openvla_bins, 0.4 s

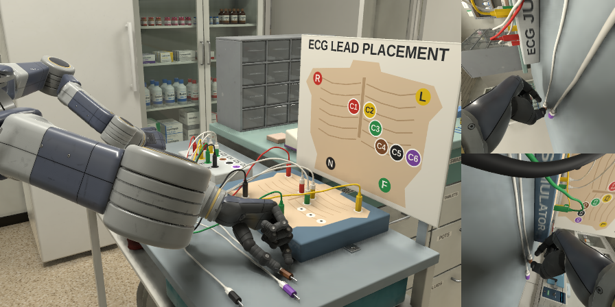R 85 182 722, 53 74 -42, 79 -24 57, 5, tips 15 32 124, 15 61 126, 7 44 74, -10 41 66, -21 39 60. L -251 5 1277, -38 32 87, -86 22 -46, 5, tips 15 -33 124, 16 -62 125, 6 -43 74, -10 -40 66, -22 -39 60. Base. Camera 422, -1 -95 -31

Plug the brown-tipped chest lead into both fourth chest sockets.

126 136 132 129 130 127 13 128 128 128 128 128 128 128 128 128 128 128 128 128 128 128 128 137 131 128 128 128 12 128 128 128 128 128 128 128 128 128 128 128 128 128 128 128 128 128 128
